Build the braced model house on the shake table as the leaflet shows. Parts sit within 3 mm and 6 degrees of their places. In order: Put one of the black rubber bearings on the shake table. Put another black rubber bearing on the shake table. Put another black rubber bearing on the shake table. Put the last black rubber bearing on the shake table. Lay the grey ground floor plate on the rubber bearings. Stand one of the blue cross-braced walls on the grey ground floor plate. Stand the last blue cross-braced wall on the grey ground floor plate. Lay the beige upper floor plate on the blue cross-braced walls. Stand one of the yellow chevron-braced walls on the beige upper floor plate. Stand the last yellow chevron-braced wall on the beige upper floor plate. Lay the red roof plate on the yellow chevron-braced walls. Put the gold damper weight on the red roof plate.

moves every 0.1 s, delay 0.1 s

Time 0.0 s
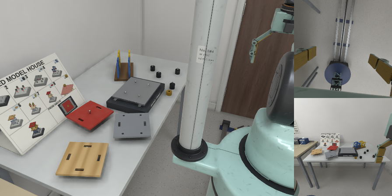C534 R649615491500600500592500460176e623431434

hold
B503500500
B512500500
B525500500
B537500500
B546501499
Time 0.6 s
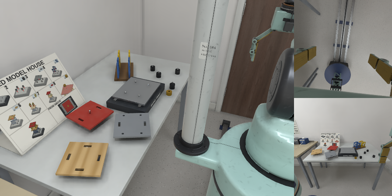C534 R651615498500600501592500460176e625431439

B553501499
B557500500
B558500500
B557501499
B554501499
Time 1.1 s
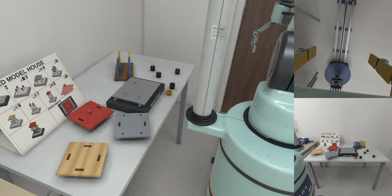C534 R664615526500600500592500460176e637431465

B547500500
B538500500
B528501500
B516501500
B505500501
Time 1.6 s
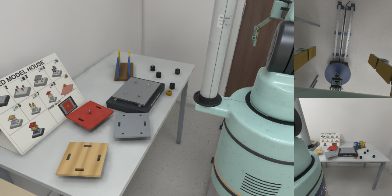C534 R672616546500600499591500460176e646431488

B499499506
B498500514
B500501523
B501500532
B501499540
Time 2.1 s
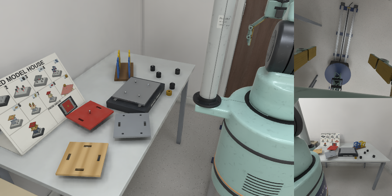C534 R664615549500600500593500465176e643431490

B500499547
B500500554
B500501560
B501500565
B500499570
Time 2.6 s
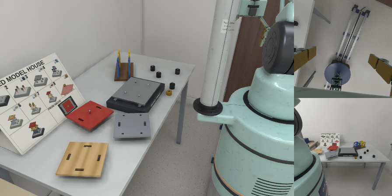C534 R630615559500600500599500484176e623431496

B500500574
B500501577
B500500579
B500499581
B500500581
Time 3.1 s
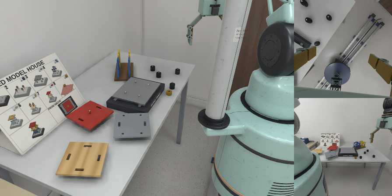C534 R581615559501600499599499513176e591431498

B500501580
B500500579
B500500577
B500500574
B500500570
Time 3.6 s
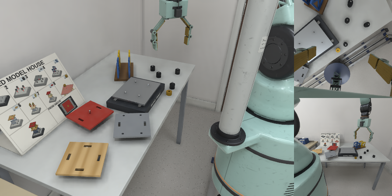C534 R531615545501600500591499542176e559431489

B500500564
B500500559
B500500553
B500500546
B500500538
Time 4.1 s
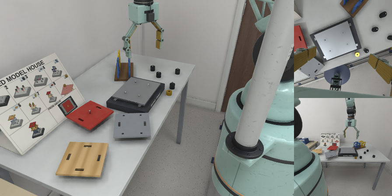C534 R497615525501600500578499562176e537431476

B500500530
B500500522
B500500514
hold
hold
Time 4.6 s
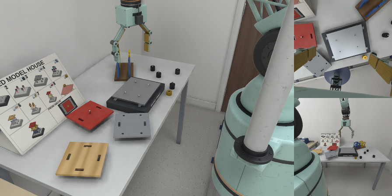C534 R485615515501600501573499569176e528431469

hold
hold
hold
R500502500
R500507500e500507500
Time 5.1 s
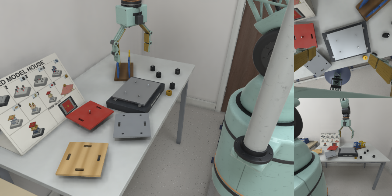C534 R486615515500600500573500569176e528431469

R500515500e500515499
R500521500e500521500
R500525500e498523502
R500525500e498523502
R500523500e499522501
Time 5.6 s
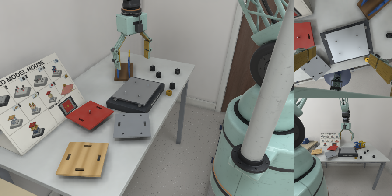C534 R486626515500600500573500569176e528439470

R500520500e500520499
R500520500e500520499
R500519500e500520499
R500520500e500520499
R500520500e500520499
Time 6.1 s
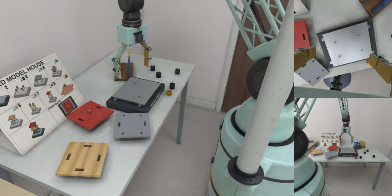C534 R486637515500600500573500569176e527451470

R500516500e502518497
R500508500e503511496
hold
hold
hold
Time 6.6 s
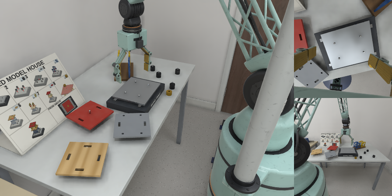C534 R486643515500600500573500569176e528458469

hold
R501501501500500500460
R505502509500501500460
R510503519500502500460
R516505531500503500500
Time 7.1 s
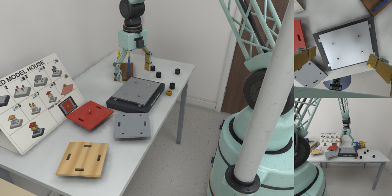C534 R487643518500600500573500568171e529459470

R521507540500504500460
R524508544501505500460
R525507546501506500460
R526507546501505499460
R525509548502505499460
